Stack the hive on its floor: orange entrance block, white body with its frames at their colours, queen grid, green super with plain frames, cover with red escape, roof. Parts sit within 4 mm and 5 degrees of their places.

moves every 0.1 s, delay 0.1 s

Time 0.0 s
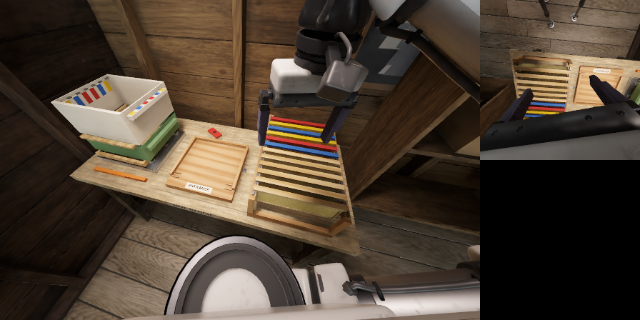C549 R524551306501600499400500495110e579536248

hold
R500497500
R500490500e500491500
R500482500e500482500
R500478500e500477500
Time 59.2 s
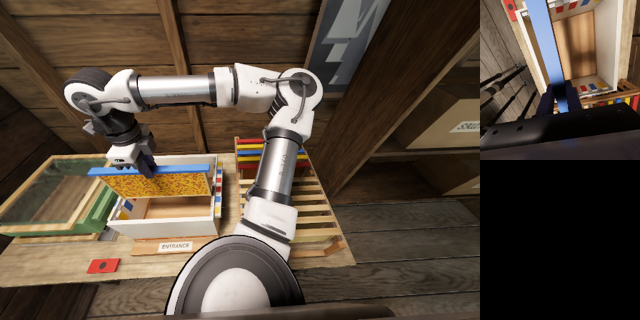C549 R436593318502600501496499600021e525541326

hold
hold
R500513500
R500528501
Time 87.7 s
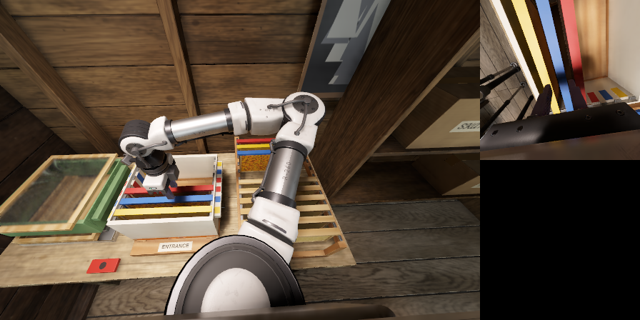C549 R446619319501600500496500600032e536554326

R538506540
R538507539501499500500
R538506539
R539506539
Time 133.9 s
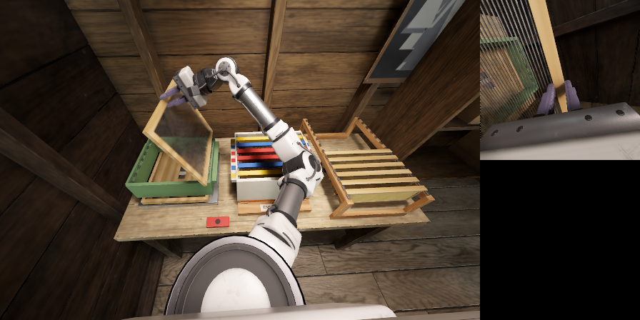C549 R436567374408539497461408498020e546594322

R501470500500500500500
R500482500
R500493500
hold
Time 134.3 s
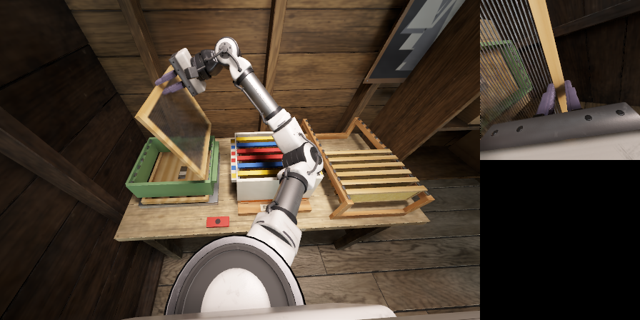C549 R437557374408538497462408498020e545587324

hold
R510499499500505500500
R520499498500510499500
R532499497500515499500
R538499497500518499500
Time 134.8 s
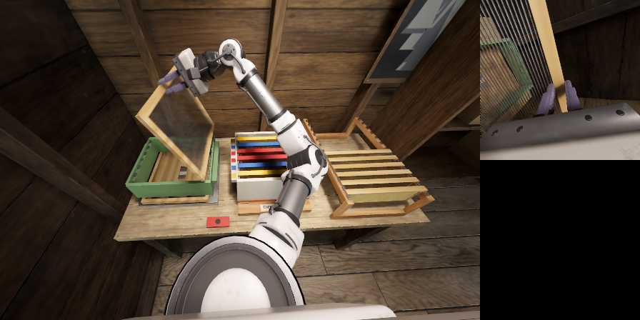C549 R440557373408538504462408501020e549588321

R541500497500519500500
R541500497501519500500
R542500496500518500500
R542499496500519499500
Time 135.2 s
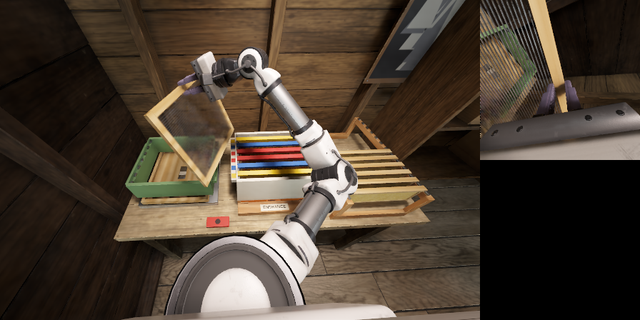C549 R457557372412538528464407511020e564589308

R543499496500519499500
R543499495500519499500
R544499495500519500500
R544500495500519500500
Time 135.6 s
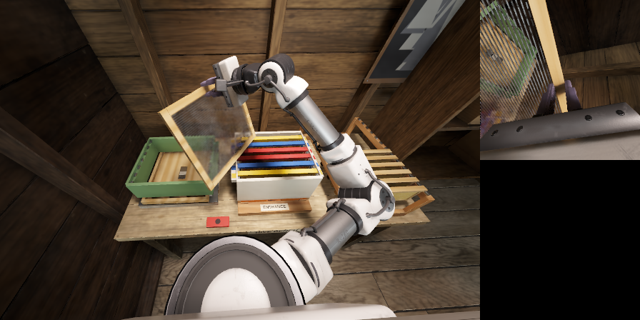C549 R474557371423538551468408521020e576587292

R545500495500519500500
R545499495500519500500
R545499494500520499500
R545499494500520499500
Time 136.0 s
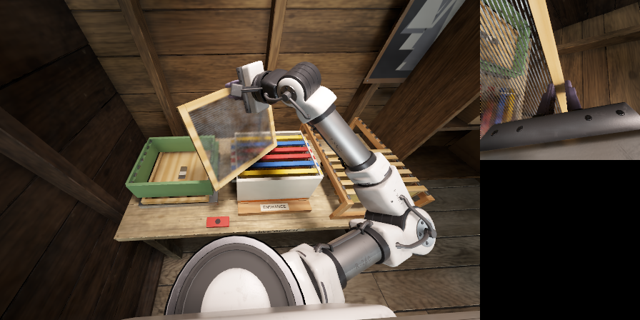C549 R493558369440538571475407529020e583586275

R546499493500519500500
R546500493500519500500
R546500492500519500500
R546500492499520500500
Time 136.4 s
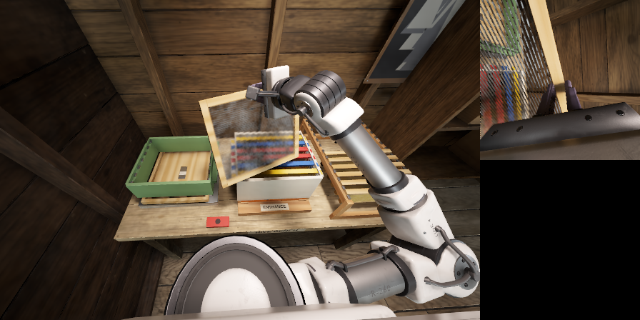C549 R512558366462538585484407534020e587585261

R546501492499519500500
R544503492500518500500
R535509493500514500500
R523514496499510500500
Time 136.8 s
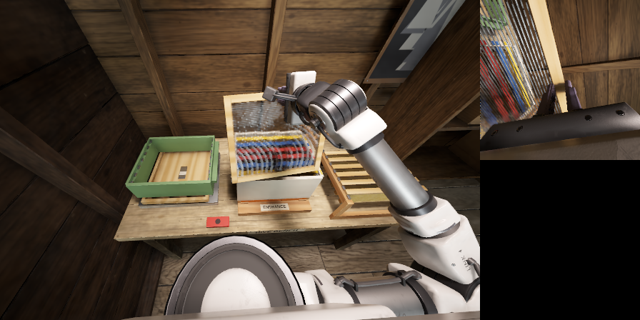C549 R531558363487538592493407537020e588584249

R511518507495505499500
R503519518491502499500
R499521530486500499500
R498523537482500499500
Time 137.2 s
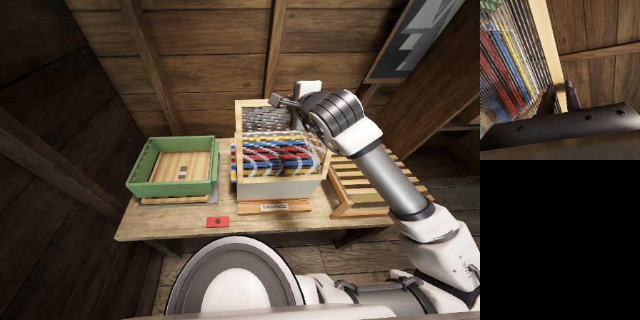C549 R537565365496543590496410543020e588584249

R497525540481500499500
R497528539481500499500
R497531536481500499500
R498533534481500500500
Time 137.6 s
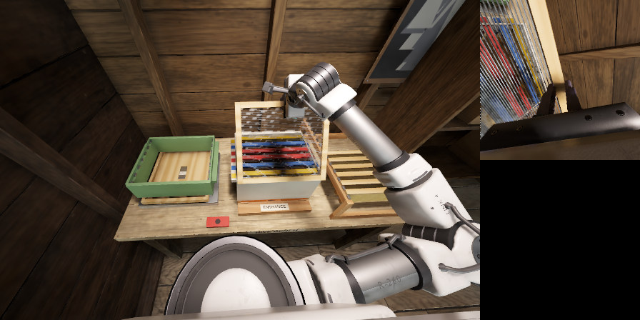C549 R537576381498566575495425566020e586573267

R498535532481500500500
R498537529481500499500
R498539526481500499500
R499541523481500499500
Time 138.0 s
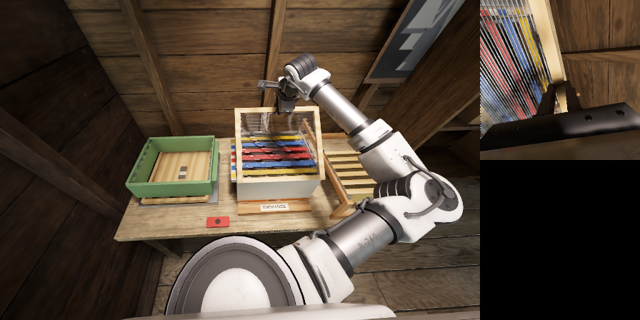C549 R537591394499584554495446584020e579568286

R499543521481500499500
R499544518482500499500
R499545515482500499500
R500544512482501499500
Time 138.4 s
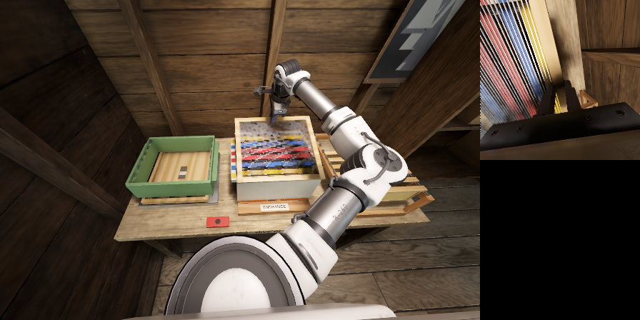C549 R537608403500596528494472596020e569569303

R500537508485501499500
R500527505490500499500
R500514502495500500500
hold
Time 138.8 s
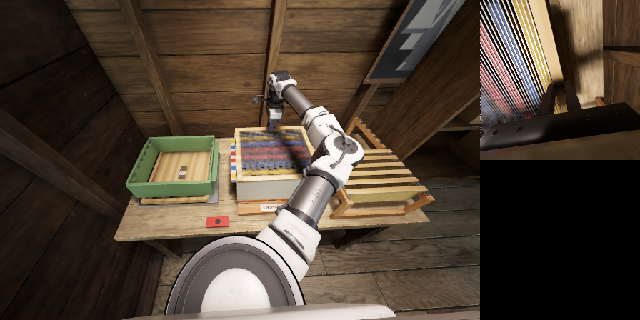C549 R537623407501600506495494600020e557573315

hold
R500499500501501500500
hold
hold
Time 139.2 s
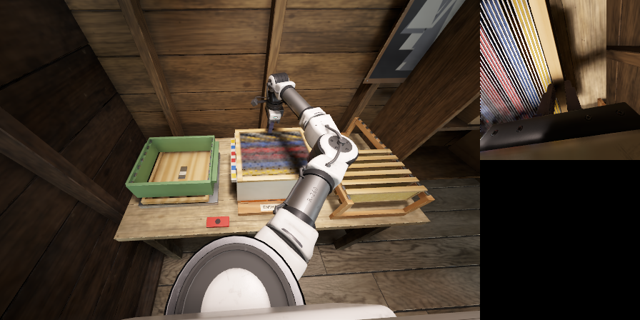C549 R537625407501600505495495600020e557573316

hold
hold
R500499501501501500500
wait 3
R500502501499501500500
R500505501498501500500
R500507501497500500500
R500506501498500500500
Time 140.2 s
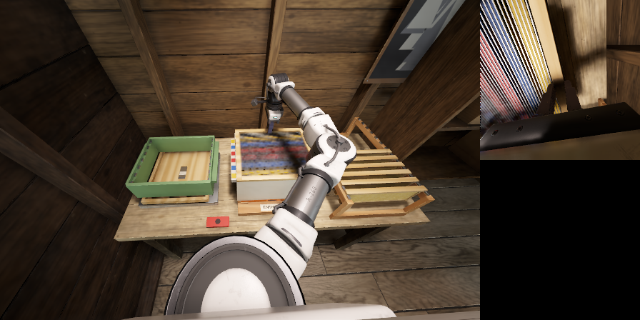C549 R537626407502600504496496600020e556574317

R500504501499500500500
hold
hold
hold
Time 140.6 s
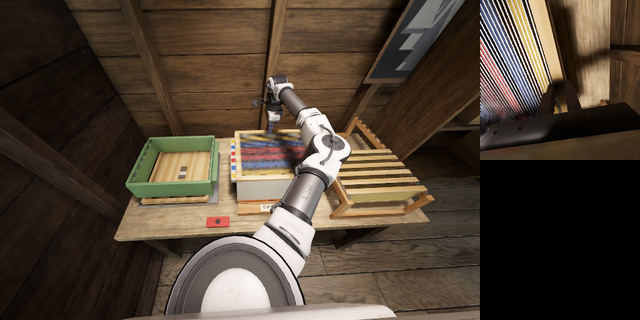C549 R537627408502600501496499600020e554574318

R500500500500500500516
hold
hold
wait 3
R500498500
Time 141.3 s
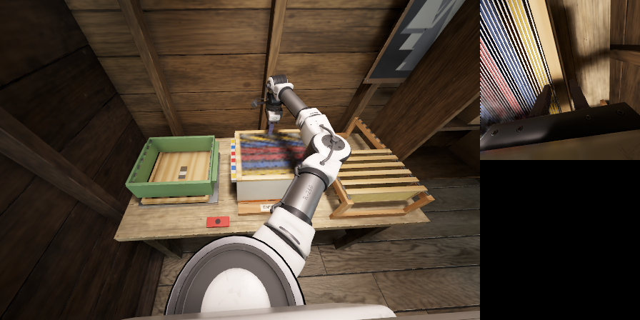C549 R537627408502600501496499600036e554574318

R499486499
R497472498
R490465493
R481467488
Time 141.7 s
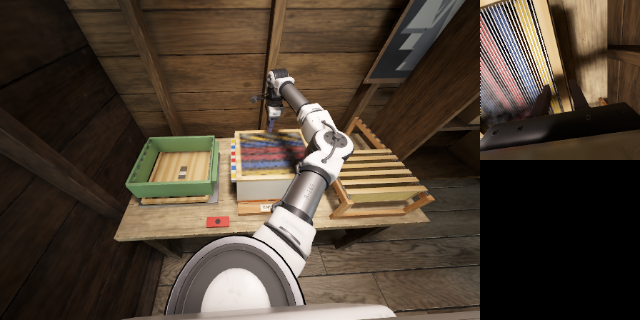C549 R536620407502600501496499600036e554571318

R470479482
R460492476500500500503e507499495
R454503472e508506494
R452508470e505507497
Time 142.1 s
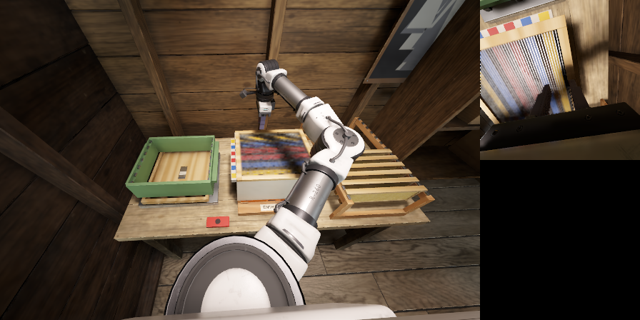C549 R522613399502600502496499600036e556567316

R450510470e502507499
R450510469
R450510470
R450510470499500500503
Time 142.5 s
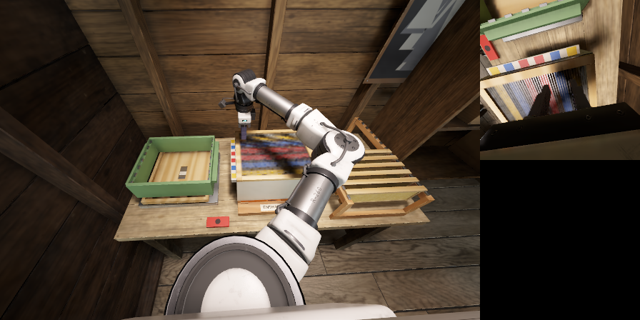C549 R502617386502600502496498600039e558570315

R450510470
R450510469
R450510469
R450510469
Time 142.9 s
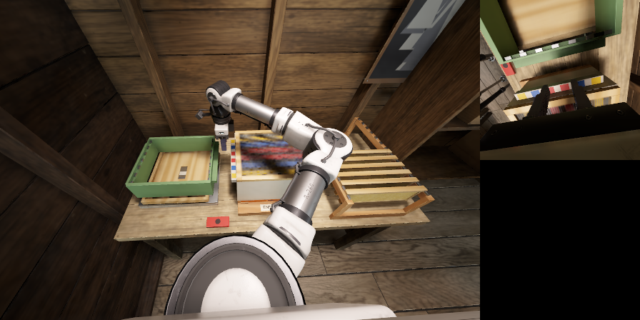C549 R481622374502600501496499600042e553571318

R450510470e478506515
R450510470499500501503e475509516
R450510470
R450510469500500500500
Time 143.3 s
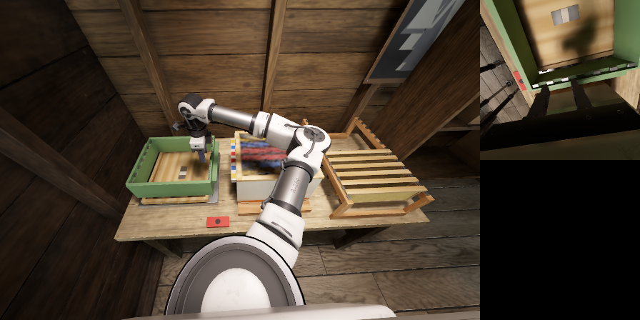C549 R460626361501600500496500600042e544574325

R450510469
R450509470
R451509470
R452509471
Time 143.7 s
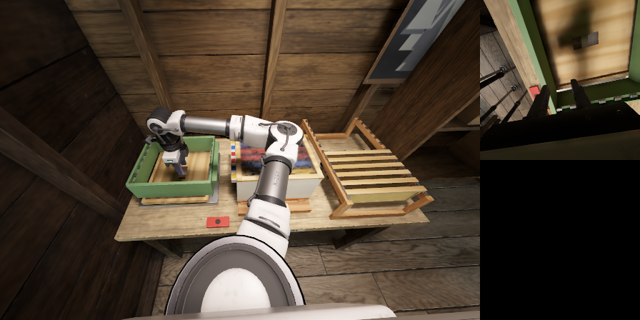C549 R439631349501600501496499600043e530575332

R460508475
R470506482
R484503491
R495501497
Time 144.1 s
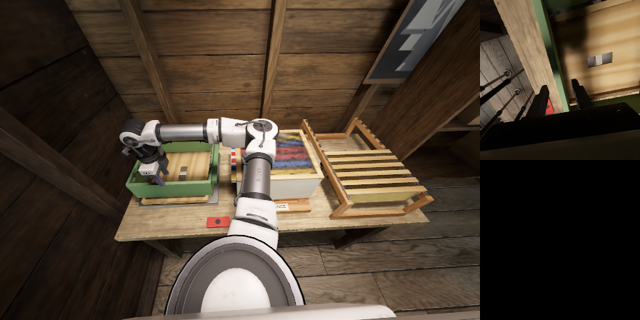C549 R424634339501600501496499600045e515576336

hold
hold
R505510500
R509521500e510516498
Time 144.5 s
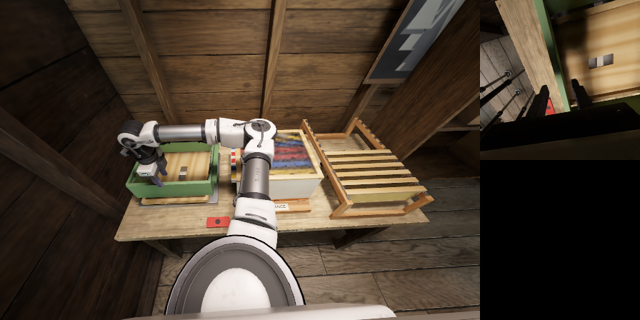C549 R424634339501600501496499600045e514576336

R509530500e509518498
R507532500e507516498
R504531500e505517498
R501528500e502516498
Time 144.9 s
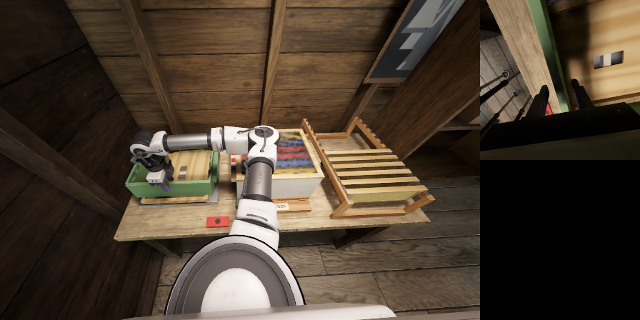C549 R427645339501600501496499600045e517582335

R500526500e499513499
R500521500
R500513500
hold
